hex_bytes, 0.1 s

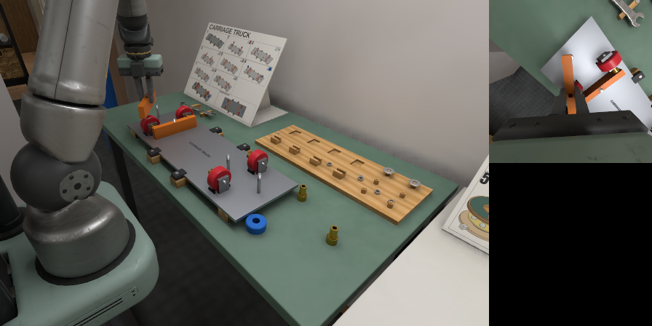R -284 325 838, 0 100 0, 100 0 3, 15. Base. Camera 423, 1 55 84, 100 -1 0

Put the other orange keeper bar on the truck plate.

7468DE7FA7F88068D1EC6800800800
